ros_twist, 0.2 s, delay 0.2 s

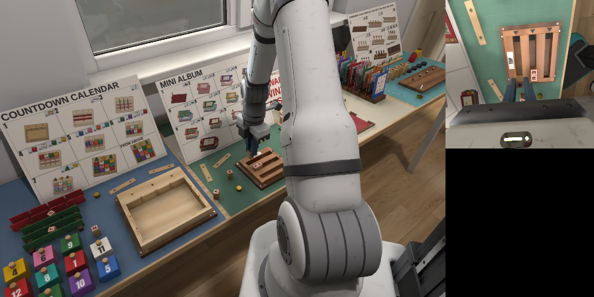R 233 -444 819, 0 0 -100, -75 66 -1, 15. Base. Camera 133 238 1416, 21 -73 -65, -97 -26 -3

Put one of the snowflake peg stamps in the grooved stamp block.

twist: {linear: {x: 0.011, y: 0.006, z: -0.005}, angular: {x: 0.00, y: 0.00, z: 0.00}}
gripper: {position: 0.007}
cmd_vel: {linear: {x: 0.000, y: 0.000}, angular: {z: 0.00}}
